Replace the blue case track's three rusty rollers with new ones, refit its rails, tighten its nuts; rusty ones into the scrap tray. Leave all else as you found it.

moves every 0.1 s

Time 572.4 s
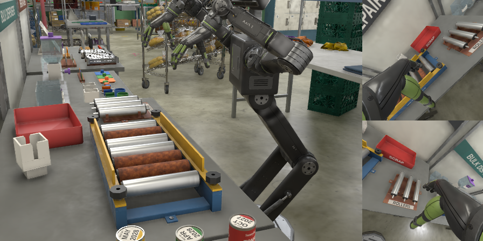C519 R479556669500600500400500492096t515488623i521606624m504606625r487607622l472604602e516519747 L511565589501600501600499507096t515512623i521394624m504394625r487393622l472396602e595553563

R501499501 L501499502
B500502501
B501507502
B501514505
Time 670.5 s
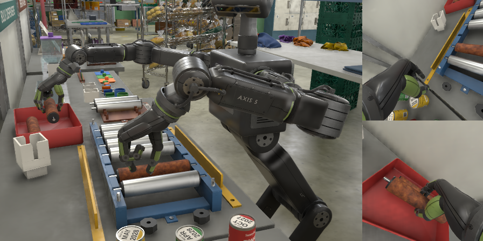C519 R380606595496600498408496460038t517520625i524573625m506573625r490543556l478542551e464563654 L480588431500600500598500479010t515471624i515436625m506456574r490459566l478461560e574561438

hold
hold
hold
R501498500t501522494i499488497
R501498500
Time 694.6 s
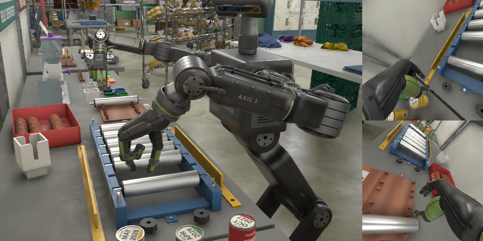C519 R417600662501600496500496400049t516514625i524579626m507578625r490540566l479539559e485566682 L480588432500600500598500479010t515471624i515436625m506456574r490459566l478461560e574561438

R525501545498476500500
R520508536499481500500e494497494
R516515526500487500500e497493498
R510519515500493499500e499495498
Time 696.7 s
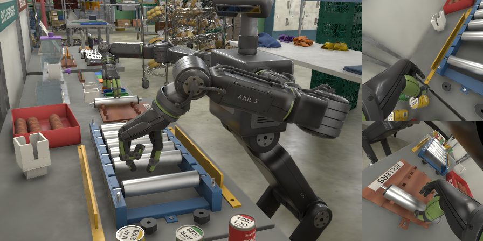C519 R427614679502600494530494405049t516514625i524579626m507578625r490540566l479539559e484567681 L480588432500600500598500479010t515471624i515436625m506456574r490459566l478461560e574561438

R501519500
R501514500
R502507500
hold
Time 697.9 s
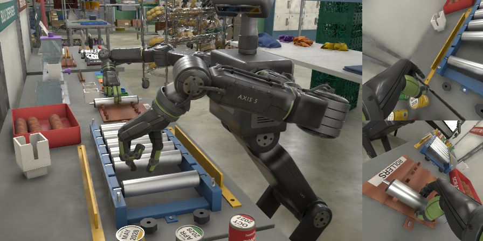C519 R427622679502600494530493405041t515516625i524572626m507572625r490540566l479539559e484570681 L480588432500600500598500479010t515471624i515436625m506456574r490459566l478461560e574561438

Rt501515498i499497499m499497499r500500498l500501499
Rt502524495i499493498m499494498r500500497l500500497
R501493500t502524494i499490497m500491497l501500497
R501483499t502524494i499488497m500489496r500500497l501500497
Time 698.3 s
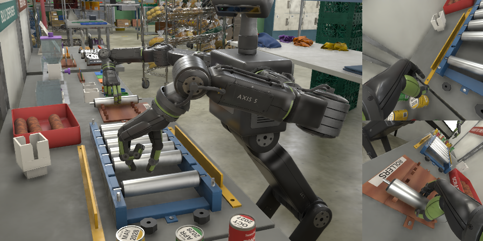C519 R427621679503600494530493405038t515520624i524572625m506573625r490540563l479539557e484570681 L480588432500600500598500479010t515471624i515436625m506456574r490459566l478461560e574561438

R501468498i499487497m500488496r500500497l501501498
R502454498l500500498
R504450489r500500497l500500498
R509457474e514487511
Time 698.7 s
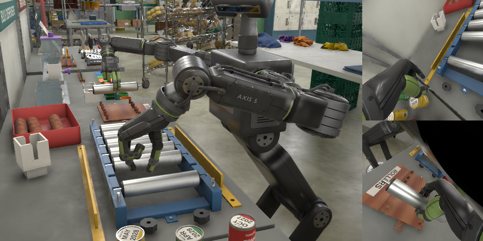C519 R427605677502600494530493405038t515519624i524572625m507572625r490540561l479539554e485565682 L480588432500600500598500479010t515471624i515436625m506456574r490459566l478461560e574561438

R514472458r500501497l500501498e522494516
R517486446e520500515
R519497440e517506512
R520499437r499501498l500501499e510504507
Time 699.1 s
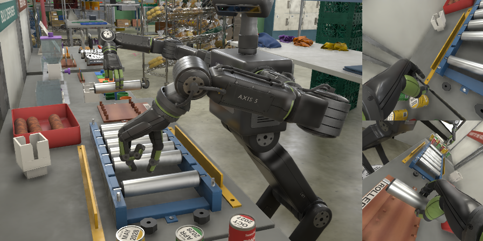C519 R435598653502600495530494405038t515519624i524572625m507572625r490541558l479540552e494564688 L480588432500600500598500479010t515471624i515436625m506456574r490459566l478461560e574561438

R520499437e504500503
R520500437499500500500
R519499438
R519499438r500502499l500501499
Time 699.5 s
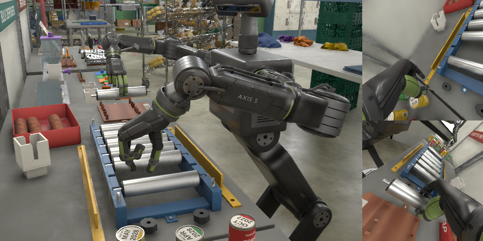C519 R442599626502600495531494405038t515519624i524572625m507572625r490542557l478541552e494564688 L480588432500600500598500479010t515471624i515436625m506456574r490459566l478461560e574561438

R519500438
R519500438e482493486
R519499437e479489482
R519499438e476489478
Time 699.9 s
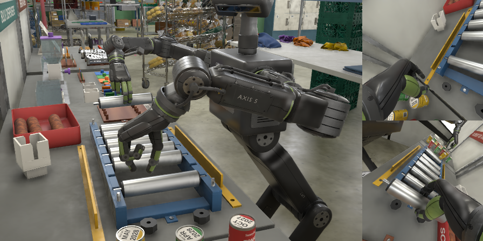C519 R450599600502600495531494405038t515519624i524572625m507572625r490543556l478542551e487561683 L480588432500600500598500479010t515471624i515436625m506456574r490459566l478461560e574561438

R519500438e474490474
R519500438e472488468
R519500438e471487462
R518499438e472487458
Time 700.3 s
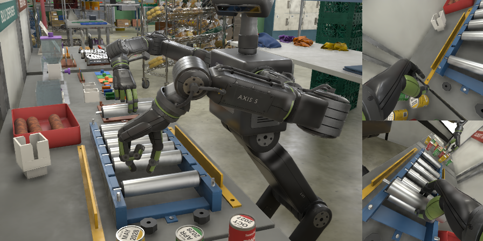C519 R458599573503600494531494405038t515519624i524572625m507572625r490543556l478542551e475556670 L480588431500600500598500479010t515471624i515436625m506456574r490459566l478461560e574561438

R518499438e473487452
R518500439500501501500e476487449
R519499438e479486445
R519499438e484486444
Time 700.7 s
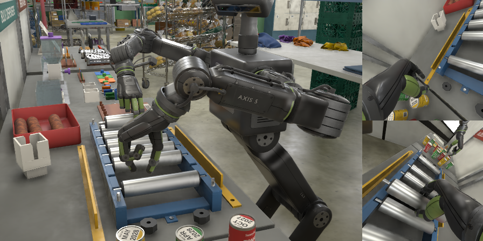C519 R466600546502600495530495405038t515519624i524572625m507572625r490543556l478542551e465550649 L480588431500600500598500479010t515471624i515436625m506456574r490459566l478461560e574561438

R518499438e488489440
R517500439e493490439
R518499439e497493438
R518499439e502495437
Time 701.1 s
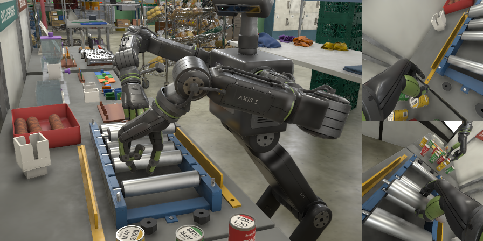C519 R472600523502600495530495405038t515519624i524572625m507572625r490543556l478542551e461546623 L480588431500600500598500479010t515471624i515436625m506456574r490459566l478461560e574561438

R518499438e506500437
R518499439e511503437
R517503443e514506441
R515511450e513517449
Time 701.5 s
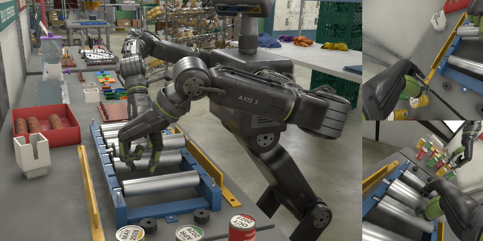C519 R480601497503600495530495405038t515519624i524572625m507572625r490543556l478542551e465546597 L480588431500600500598500479010t515471624i515436625m506456574r490459566l478461560e574561438

R510517465e508526462
R505520484e501529482
R501515497e498522494
R500506502e499510498
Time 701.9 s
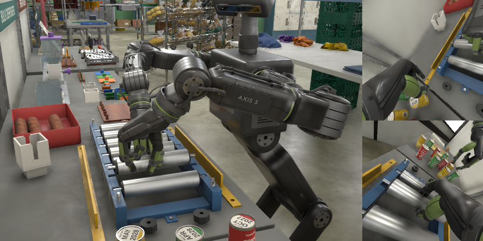C519 R482609487503600495530494405038t515519624i524572625m507572625r490543556l478542551e466556588 L480588431500600500598500479010t515471624i515436625m506456574r490459566l478461560e574561438

R500500502
hold
hold
R502503498499499501500
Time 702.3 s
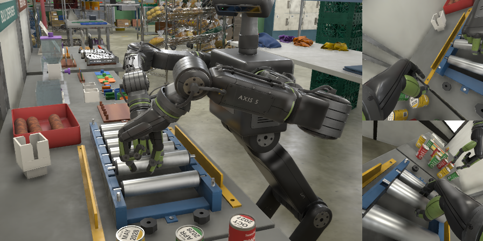C519 R482610487502600494530494405038t515519624i524572625m507572625r490543556l478542551e466557588 L480588431500600500598500479010t515471624i515436625m506456574r490459566l478461560e574561438

R504508497
R504511499500499500500e501515493
R502511501e499519497
R501510502e499516498
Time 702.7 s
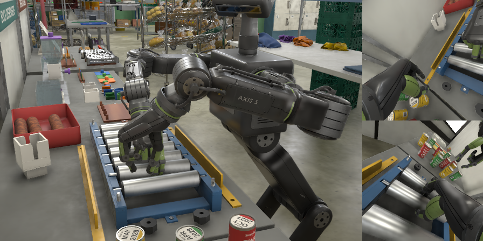C519 R483615486502600494531494405038t515519624i524572625m507572625r490543556l478542551e466562587 L480588431500600500598500479010t515471624i515436625m506456574r490459566l478461560e574561438

R501507502e500510497
R501506502e501507496
R501506501e501507497
Re501504498
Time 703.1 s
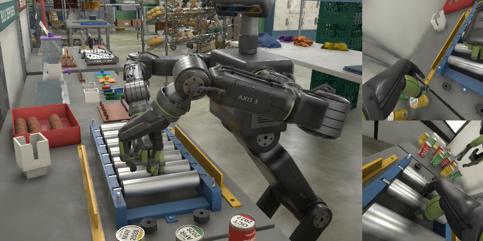C519 R483617486502600494531494405038t515518624i524570625m507570625r490543556l478542551e465565587 L480588431500600500598500479010t515471624i515436625m506456574r490459566l478461560e574561438

hold
R502502501t501519497i498492499m500493498
Rt500506499i499497499m500498499
R502501501t500499500i500501500m500501500e501505497
R501500501t500497500i501503500m500503500e501507497
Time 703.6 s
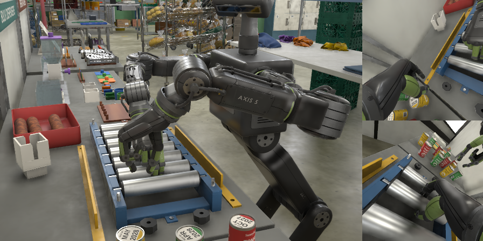C519 R483617486502600494531493405040t515516624i524571625m507571624r490543556l478542551e465565587 L480588431500600500598500479010t515471624i515436625m506456574r490459566l478461560e574561438

R501497501t500496500i501506500m500505500e500507498 Le499498500
R501487501
R501478502i500503500m500503500
R500467503t501500500i500502500m500502500r500499501l500500501
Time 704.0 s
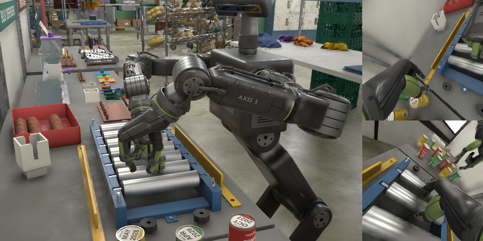C519 R483611486502600494531494405049t515512624i525576625m507576625r490543556l478542551e465565587 L480588431500600500598500479010t515471624i515436625m506456574r490459566l478461560e574561438

R497457504500501500500t500502500i499502500m500502500r500498503l500498504
R486462512501508500500m500502501r500496505l501497504
R473474522502515500500t499502500r500498506l500499503
R461485530502520500500t500502500l501498503e492479529
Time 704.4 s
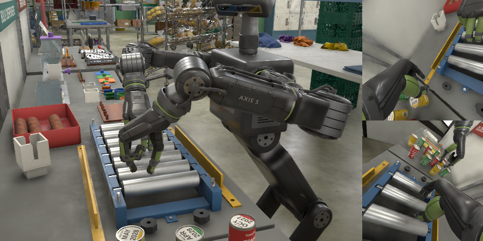C519 R477598490501600495521495402049t515514624i524578625m507578625r490540561l478540555e464557592 L480588431500600500598500479010t515471624i515436625m506456574r490459566l478461560e574561438

R455491534503523500500l501498503
R455493534503523500500t500501500r500500502l501499503
R461494530503520501500r500500502
R471495523502515501500r500500502
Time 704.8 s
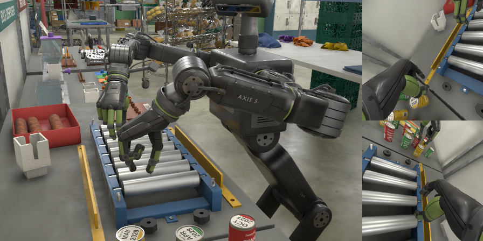C519 R458595504500600499488499401048t515515624i524578625m507578625r490540564l479538558e461550606 L480588431500600500598500479010t515471624i515436625m506456574r490459566l478461560e574561438

R481496515501510500500r500500502l500500501
R491497508501505500500l500500501
hold
hold
